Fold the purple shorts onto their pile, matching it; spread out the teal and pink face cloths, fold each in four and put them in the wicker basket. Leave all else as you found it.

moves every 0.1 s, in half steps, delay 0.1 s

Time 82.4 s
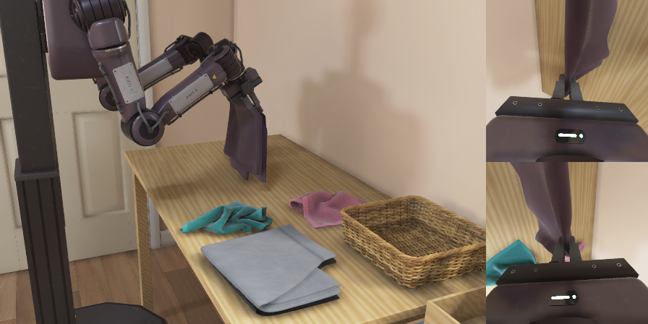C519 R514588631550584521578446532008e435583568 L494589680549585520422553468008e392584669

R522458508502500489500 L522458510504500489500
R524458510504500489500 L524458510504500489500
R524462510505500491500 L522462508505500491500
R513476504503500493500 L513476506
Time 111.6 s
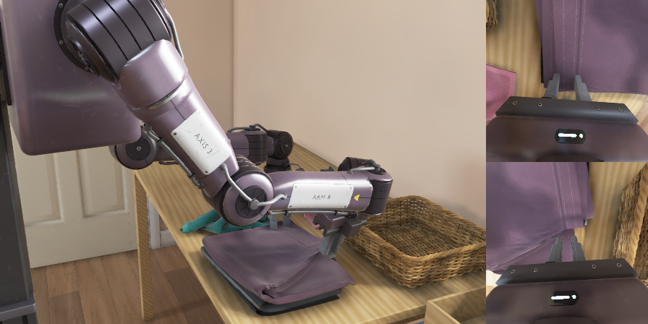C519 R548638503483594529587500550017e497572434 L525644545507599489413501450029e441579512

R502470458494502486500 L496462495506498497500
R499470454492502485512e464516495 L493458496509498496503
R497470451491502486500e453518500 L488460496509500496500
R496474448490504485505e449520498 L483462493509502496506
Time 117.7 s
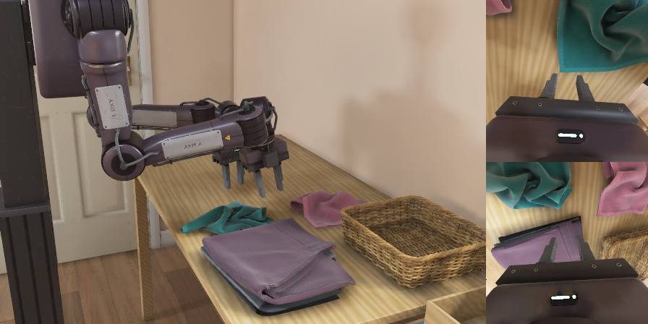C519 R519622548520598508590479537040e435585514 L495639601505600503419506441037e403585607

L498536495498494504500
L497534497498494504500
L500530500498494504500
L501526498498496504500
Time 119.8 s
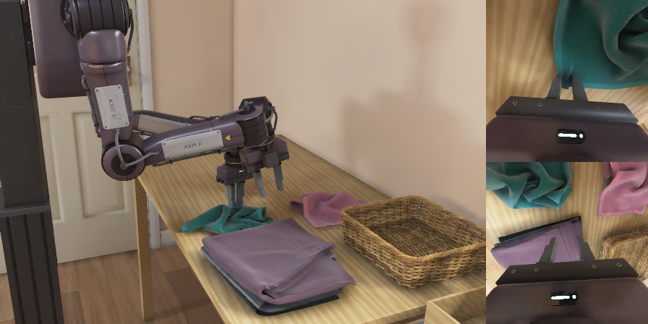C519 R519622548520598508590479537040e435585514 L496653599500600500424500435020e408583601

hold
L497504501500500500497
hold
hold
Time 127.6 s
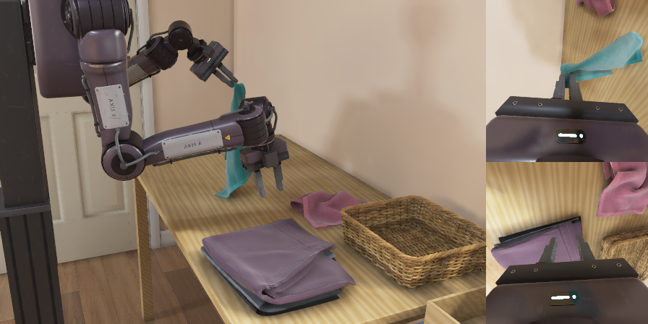C519 R519622548520598508590479537040e435585514 L495567629569567529439575474007e387574646

hold
hold
hold
hold
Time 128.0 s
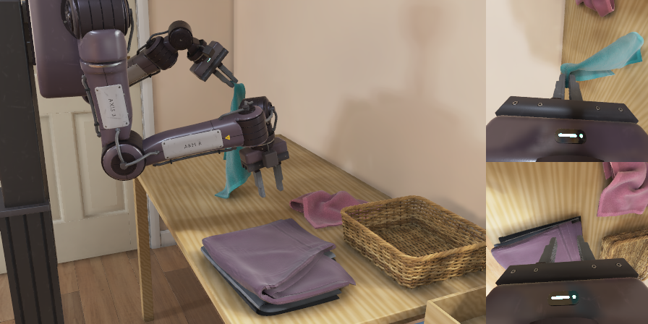C519 R519622548520598508590479537040e435585514 L495567629569567529439575474007e387574646

hold
hold
hold
hold
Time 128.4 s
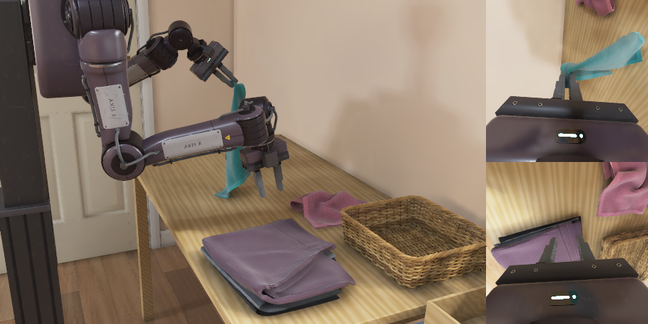C519 R519622548520598508590479537040e435585514 L495567629569567529439575474007e387574646

hold
hold
hold
hold
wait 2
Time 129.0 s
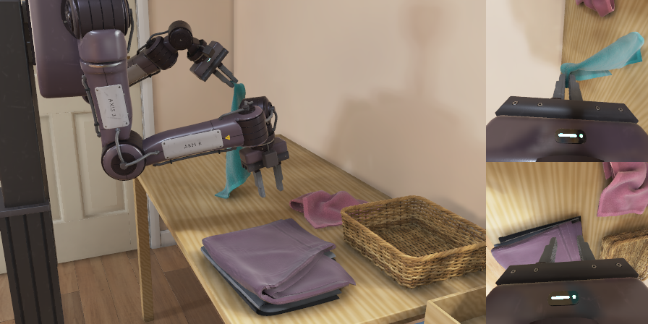C519 R519622548520598508590479537040e435585514 L495567629569567529439575474007e387574646

hold
hold
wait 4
L499498497
L500498494 B500502500
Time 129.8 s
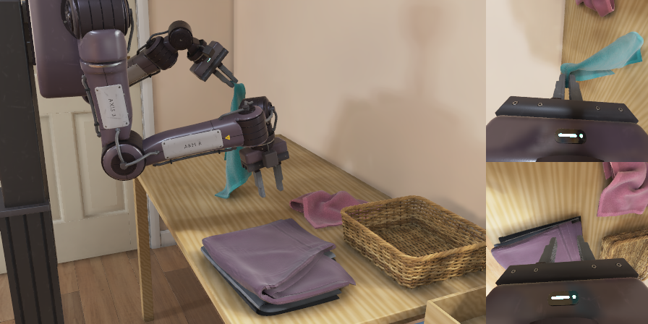C519 R519622548520598508590479537040e435585514 L495567629569567529439575474007e387574646

L502498490 B500504500
L502498490 B500505500
L503498488 B499507501
L505498483 B499509501
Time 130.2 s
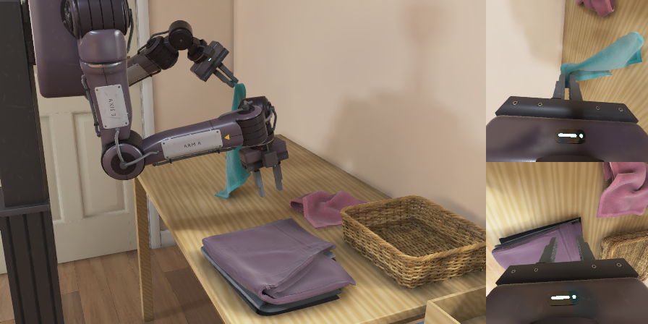C519 R518622549520598508590479537040e434585515 L495567629569567529439575474007e388574649

L506498479 B499510501
L509500478 B499511501
L510500476 B499512501
L511498474500502500500 B500513501
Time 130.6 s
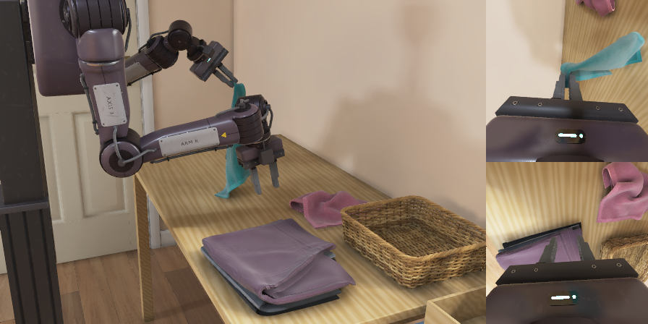C519 R516622554520598508590479537040e432585519 L495567629569567529439575474007e390571656

L512498470 B500514501
L513498469 B499515501
L512498470 B498515501
L511496468 B499515501
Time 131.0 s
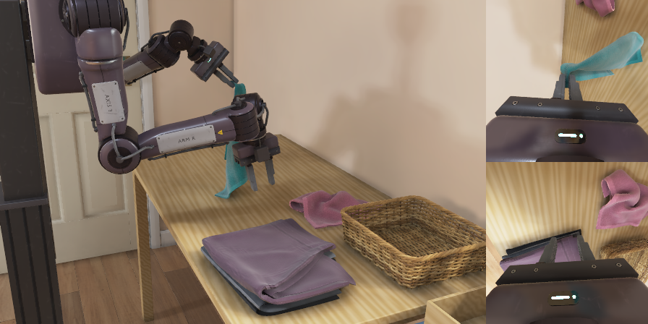C519 R514622560520598508590479538040e430585525 L495567629568567529438574474007e394569663

L512498466 B499516501
L514500467 B499516501
L513498469 B499516501
L511498468 B499516501
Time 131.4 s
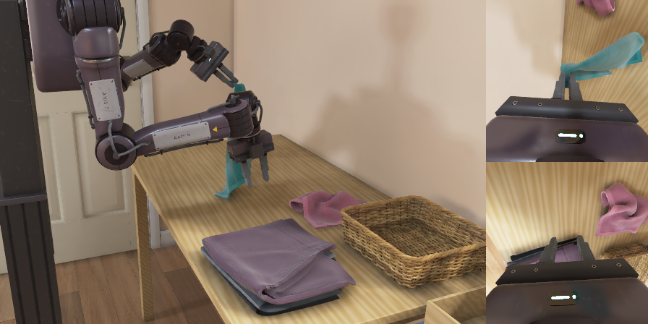C519 R511622565520598508590479538040e426585531 L495567629568567529439574474007e398567669

L511498468 B499515501
L512498470500502500500 B499514501
L512498471 B499514501
L510500472 B499513501
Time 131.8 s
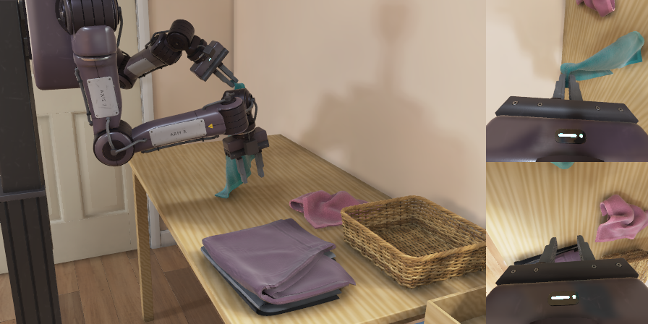C519 R507621573520598508590479538040e424585537 L495567629569567529438574474007e402565674

L507498477 B499512501
L507498479 B499511501
L508498482 B500509500
L504498484 B500508500
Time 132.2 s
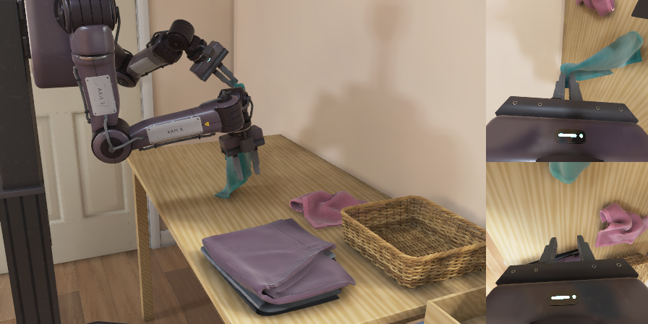C519 R505622578520598508590479538040e421585542 L494567629568567529438574474007e404564676

L504498484 B500506500
L503498488 B499505500
L501498494
B500501501
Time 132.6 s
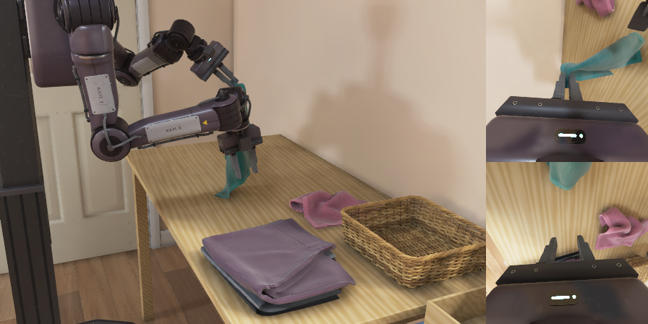C519 R504622581520598508590479538040e420585545 L495567629568567529438574474007e405564678

hold
L499500497
hold
hold
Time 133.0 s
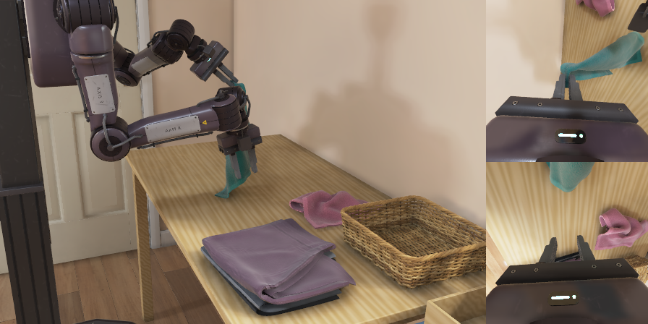C519 R504622581520598508590479539040e420585545 L495567629568567529438574474007e405564678

hold
hold
hold
hold
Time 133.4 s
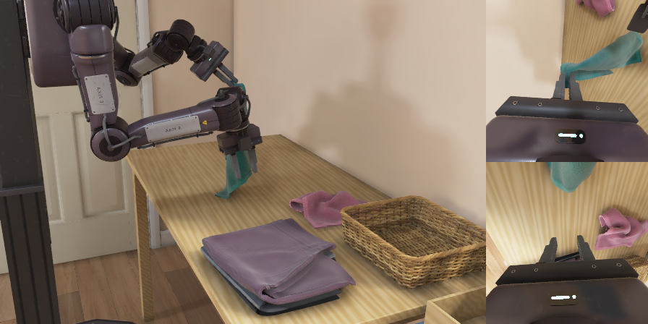C519 R504622581520598508590479539040e420585545 L495567629568567529438574474007e405564678

L492516509498500504500
L484532517497500507500
L480538522497500507500
L479538524497500507500
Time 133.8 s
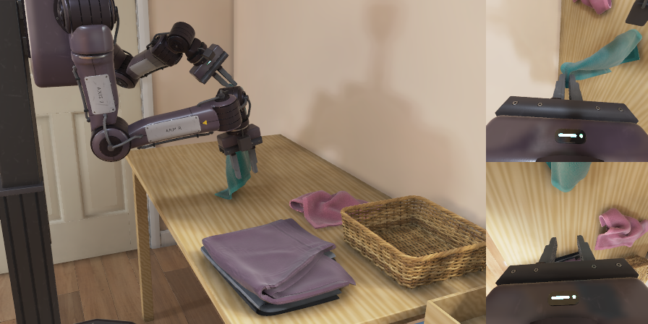C519 R504622581520598508590479539040e420585545 L493570631566569528436572473007e402566678

L478540526497500507500
L478542526497500507500
L476546527495500511500
L474548530495500513500
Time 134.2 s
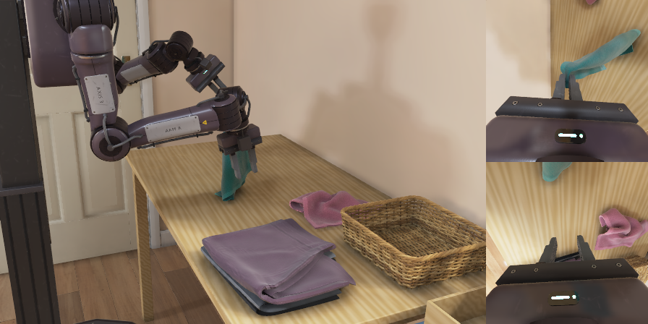C519 R504622581520598508590479539040e420585545 L489580636562574526432567471007e392571677

L473548532495498513500
L472550534494498515500
L472552536494500515500
L472552536495500513500
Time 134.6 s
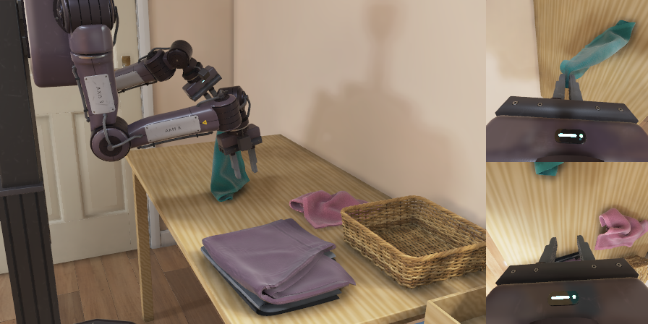C519 R504622581520598508590479539040e420585545 L484591644554581523425558468007e379578670

L472552536495500513500
L474552537495500513500
L474550535494500515500
L475548533494500515500
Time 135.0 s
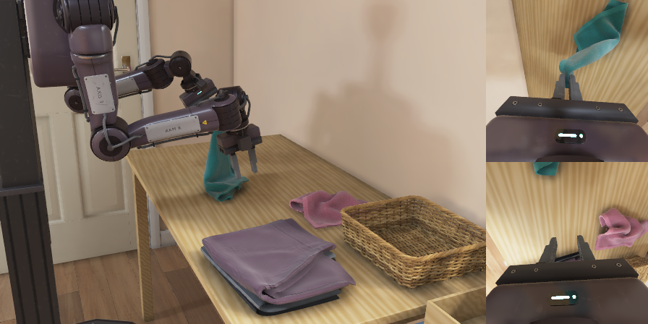C519 R504622581520598508590479539040e420585545 L478603652545587519420549466007e369583657

L476546531497500512500
L479544530498498510500
L480542531496498509500
L481542529495500511500
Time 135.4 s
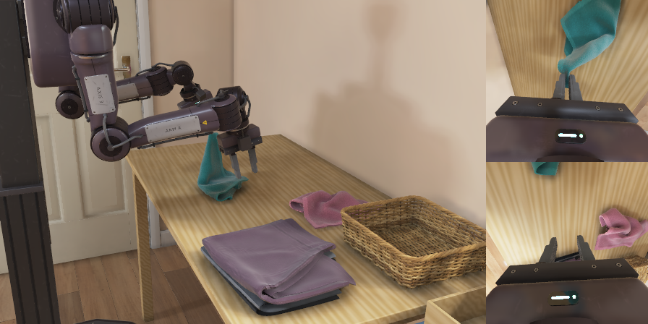C519 R504622581520598508590479539040e420585545 L473614659536592516415539464007e365585647

L480540526495500511500
L482540527496500509500
L482540527496500509500
L482538527495500511500
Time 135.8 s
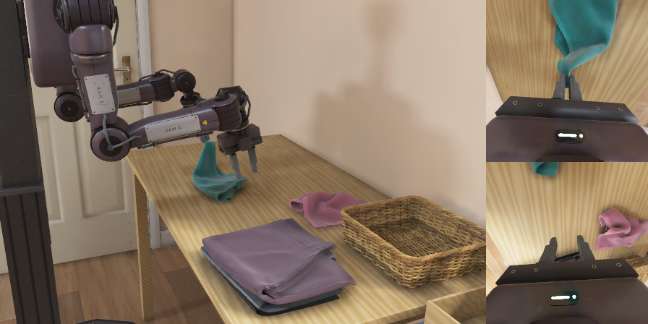C519 R504622581520598508590479539040e420585545 L469623666529595512413531463007e366586639

L483536525495500511500
L485536524496500509500
L485536524496500509500
L486532522498500510500
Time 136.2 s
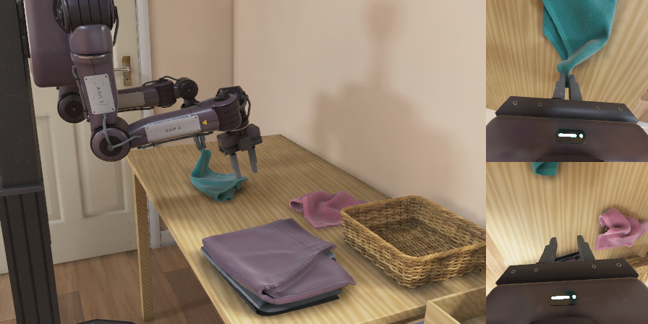C519 R504622581520598508590479539040e420585545 L466632672521597508410522462007e369586636

L492518514
L496504505499500502500
L498498499
hold
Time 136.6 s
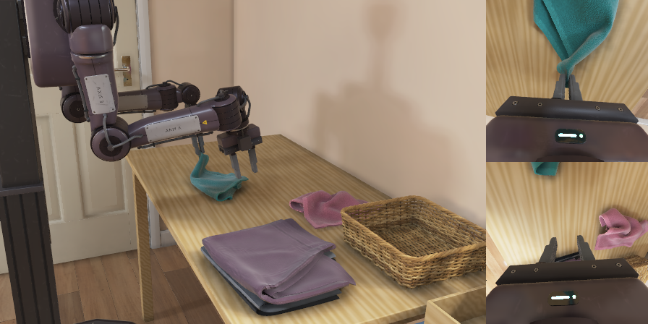C519 R504622581520598508590479539040e420585545 L464637675516598507409517462007e371586637

hold
hold
L500500500
L503500499
hold
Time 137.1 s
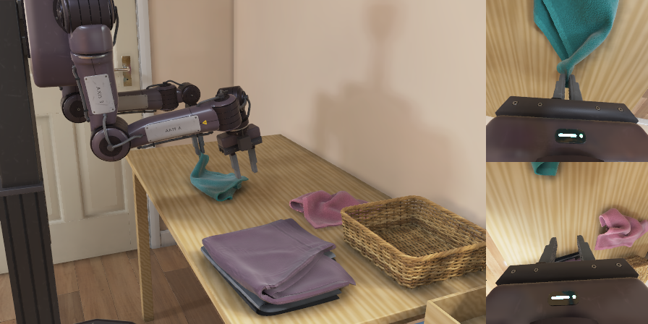C519 R504622581520598508590479539040e420585545 L464637675516598507409517462007e372586637

hold
hold
R496500535497494501503
R491502572497486503500
R491502583496484505500
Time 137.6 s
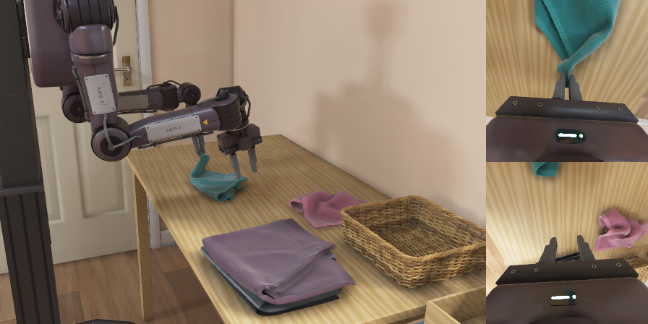C519 R503622584519598508589479540040e421585545 L465637675516598507409517462007e372586637

R491504581496484505505
R493506577496484505500
R494508571497484503500 L498498499
R492508569497484503500
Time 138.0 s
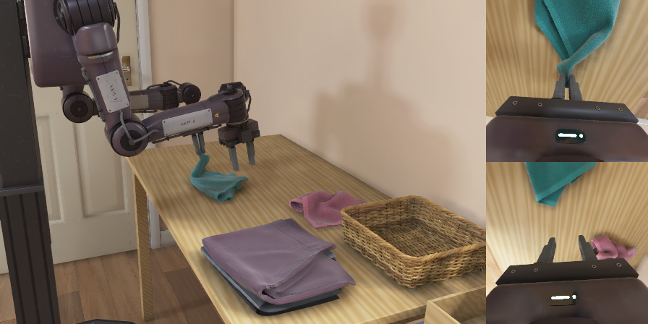C519 R502623602515599506584485552045e430583550 L465637675516598507409517462007e372586637

R492510564496484505503
R494510560498484506500
R495512557498484504500
R497514553498486504500
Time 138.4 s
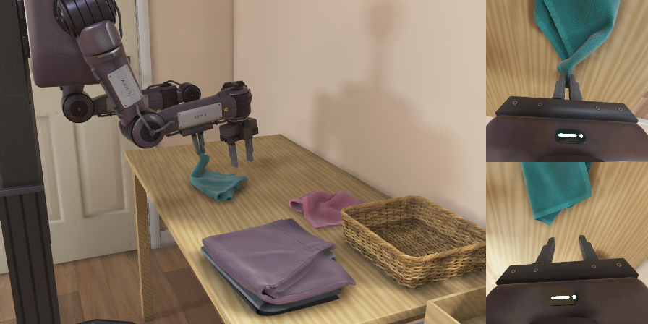C519 R501626617511599504577489562048e439579554 L465637675516598507409517462007e372586637

R498518551498486506500
R496520550498488506500
R496524546498488506500
R497530542498488506500
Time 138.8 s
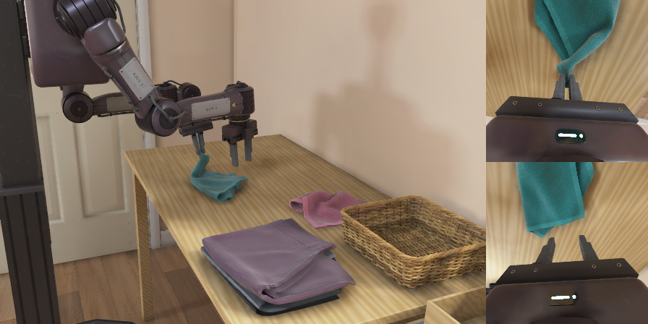C519 R501629628507600503571493570048e448574560 L465637675516598507409517462007e372586637

R499532539498488506500
R500534537498488506500
R499532532498488506500
R500518515
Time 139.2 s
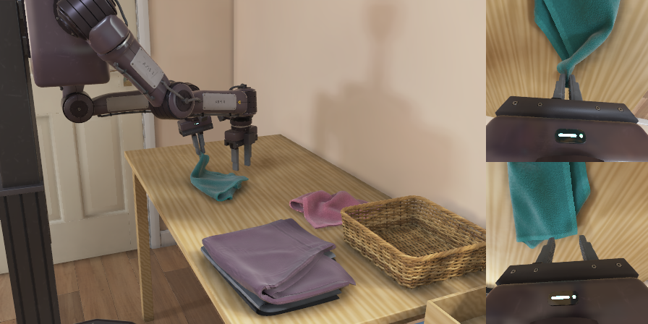C519 R500638639501600500564499577048e455565567 L465637675516598507409517462007e372586637

R499504502
hold
hold
hold
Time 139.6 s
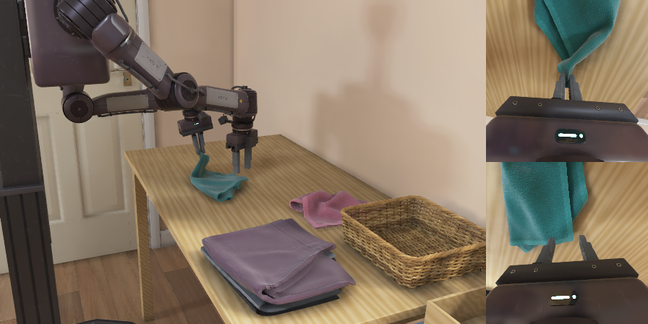C519 R501641641500600499562500579048e457562570 L465637675516598507409517462007e372586637

hold
R499498497
R500498496
hold
hold
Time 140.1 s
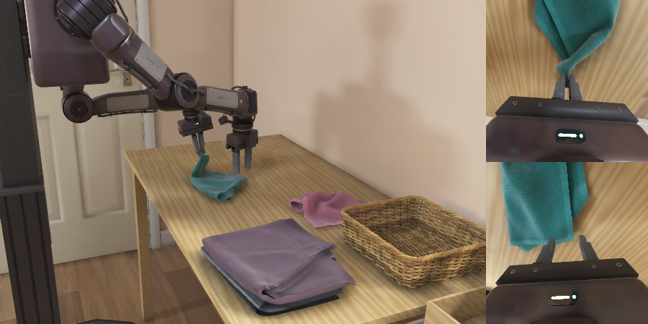C519 R501641641500600499562500579048e457562570 L465637675516598507409517462007e372586637

hold
R498498495 L497498497
R499498491 L499498493 B501502500
R499498487 L499498487 B502505500
R499498482 L501498483 B503508500
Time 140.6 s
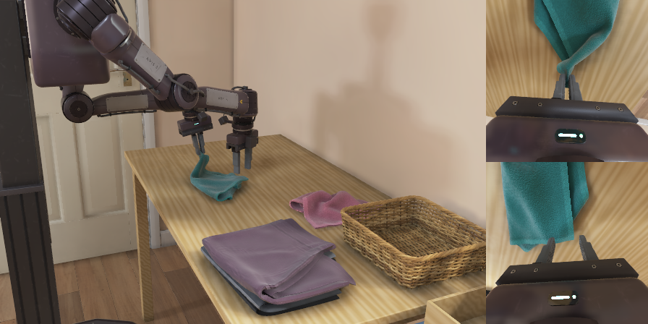C519 R501640640500600500562500579048e457562570 L465637675516598507409517462007e372586637

R498498480 L499498482 B504510500
R497498477 L499498478 B504511500
R498498473 L498500473 B505512500
R498498469 L497500471 B505513499
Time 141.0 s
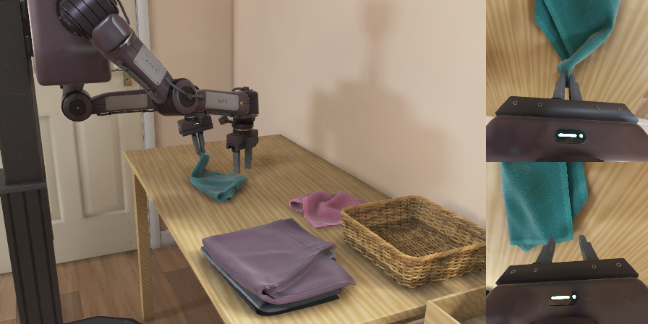C519 R501641641500600500562500579048e456565571 L465637675516598507409517462007e370586642

R500498470 L500498470 B505514499
R499500471 L499498471 B505514500
R498498473500498500500 L498498473 B505513500
R498498473 L499498476 B505511500
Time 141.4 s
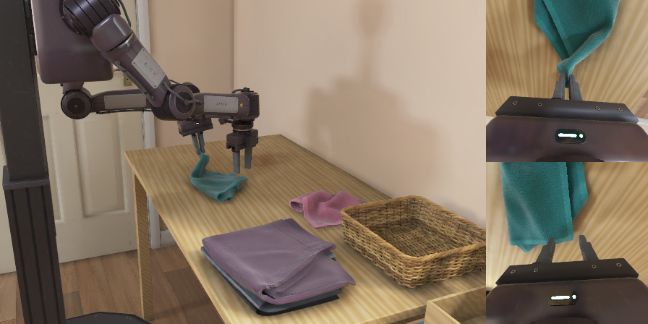C519 R501641641500600500562500579048e454569572 L464637676516598507409517462007e368586649

R499498476 L499498476 B504510500
R498500480 L500498478 B503508500
R498498484 L499498487 B502506499
R498498490 L498498490 B501504500
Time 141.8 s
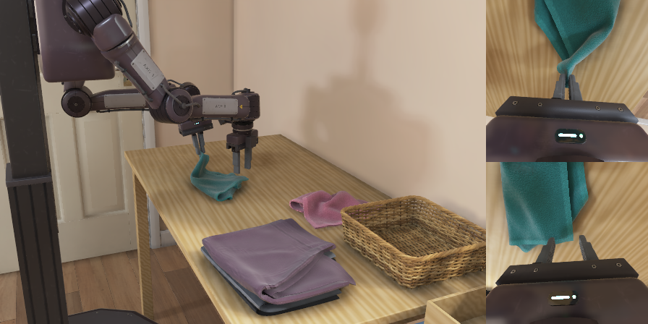C519 R501641641500600500561500579048e453571574 L465637676516598507409517462007e367586654

hold
L499498497500498500500
hold
R499498497
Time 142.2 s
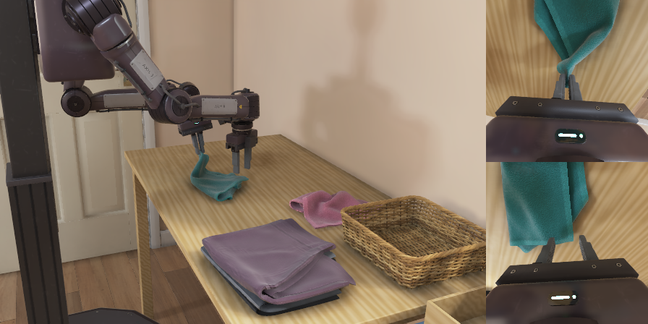C519 R501641641500600500561500579048e452571575 L464637676516599507409517461007e366586656

hold
hold
R498512504496500505500
R501524509490502509500
R502526510487504510500
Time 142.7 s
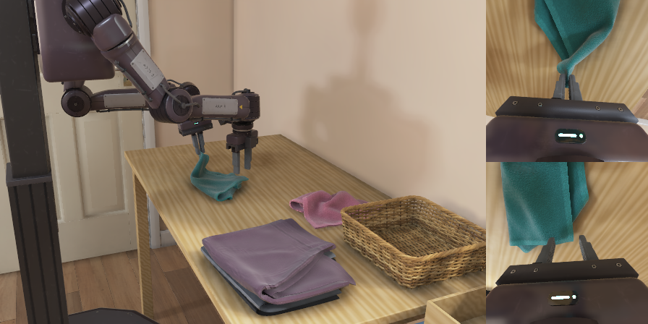C519 R501642641499600498561502579048e453570576 L464637676516599507409517461007e366586656

R501522507490502509500
R500518500494500504500
R497514497
R495512496
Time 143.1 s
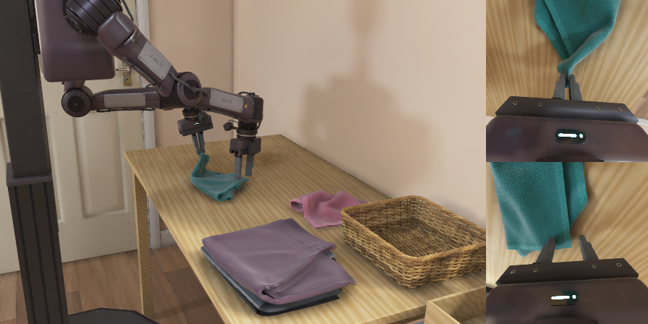C519 R502648643492599490562512577048e458563583 L465637676516599507409517461007e366586656

R497512497
R499510497
R498508499
hold
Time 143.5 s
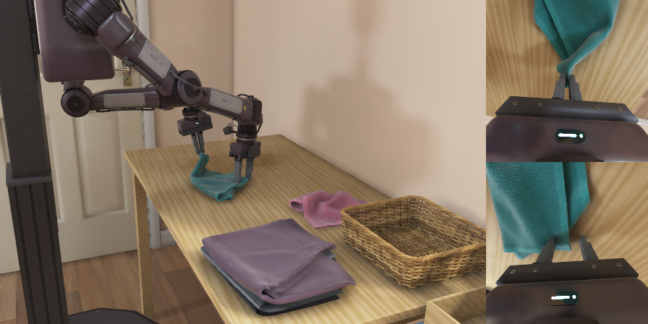C519 R501651643493599490562512577048e458562584 L464637676516599507409517461007e366586656

hold
R497500497500500500497
R497500497500500500497
hold
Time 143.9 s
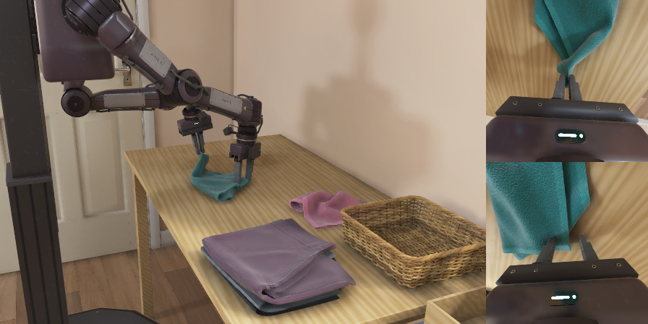C519 R501651643492599490562512578048e459561585 L464637676516599507409517461007e366586656

hold
hold
hold
hold
R495500496502502501494
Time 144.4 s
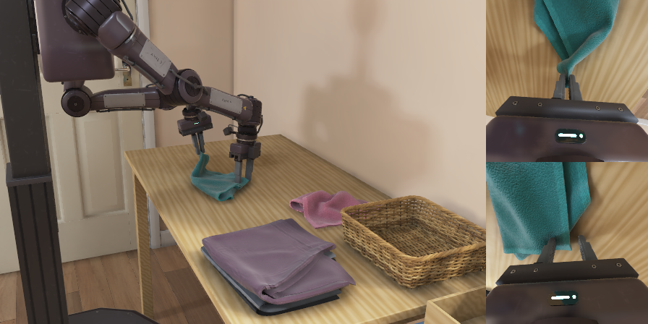C519 R501651643492599490562513578045e459561585 L464637676516599507409517461007e366586656

R494500493502502501488
R494500493
R494500493501500498493
R493500491
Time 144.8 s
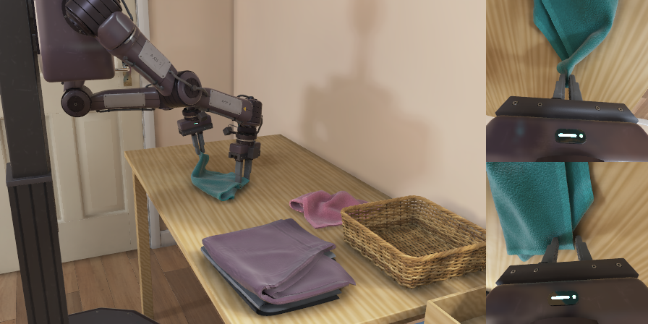C519 R501651643492599491563512577028e458562584 L464637676516599507409517461007e366586656

R495500491500500500493
R493500491
R494498493500500500493
R495500491
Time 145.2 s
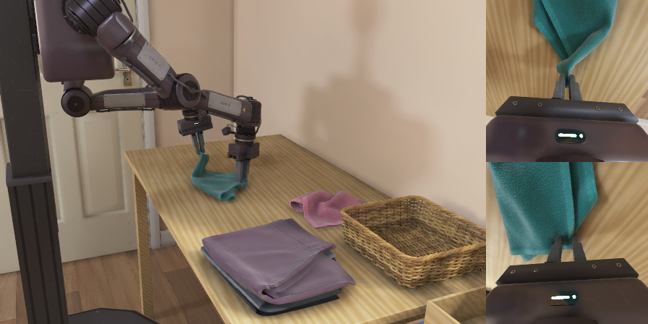C519 R500651642492599490562512577014e458564582 L464637676516599507409517461007e366586656

R495500491500500500495
R493500491
R495500491
R493500491
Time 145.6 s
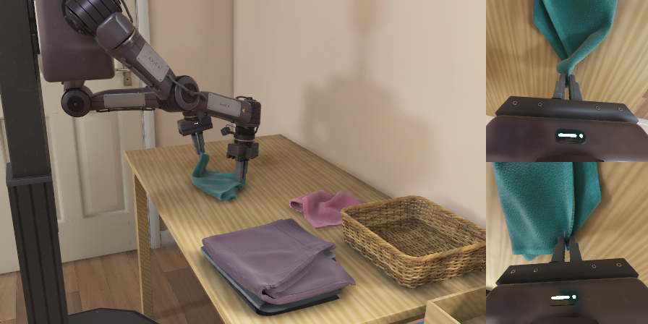C519 R499650641492599490562512577008e457565581 L464637676516599507409517461007e366586656

hold
R494500493
hold
hold
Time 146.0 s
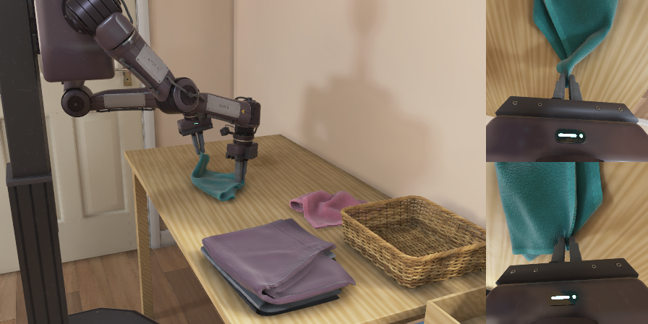C519 R499650640492599491562512577008e456566580 L464637676516599507409517461007e366586656

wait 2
R498484490505506493500 L505488498501500498500
R501466483510512487500 L512478497502500494500
R501458477511514485500 L516472494502500494500
R503456477512514483500 L518470494502500494500
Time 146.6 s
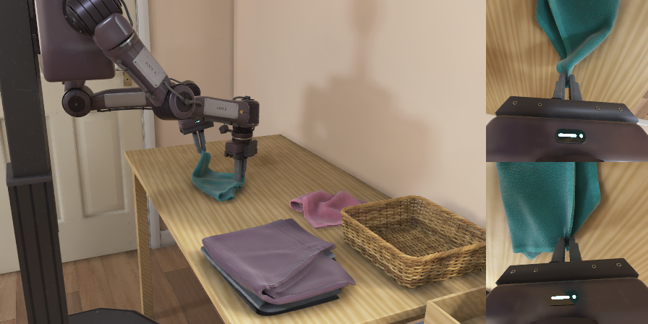C519 R499647639497600494566506575008e453571575 L466635676518598507410519461007e367586656

R504456480512516483500 L519470497502500494500
R505454483511516485500 L518470499502500494500
R506454485511514485500 L518468499502500494500
R509454484511514485495 L518468499502500494500
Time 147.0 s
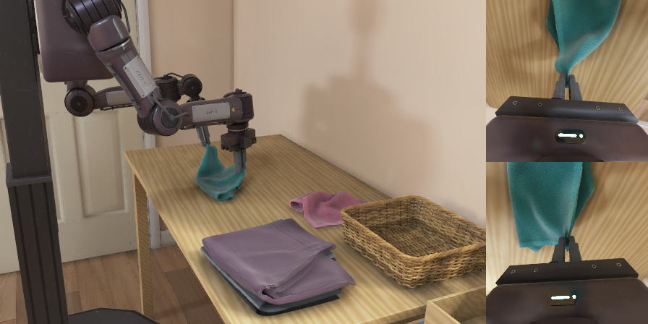C519 R500637635509600503574491567008e446578566 L470628675522597509411523462007e369586658

R511454485510514487500 L519466497505500493500
R513452486510512487500 L520464498505500489500
R513450486510510487500 L522462499505500489500
R513450484510510487500 L520460498505500489500
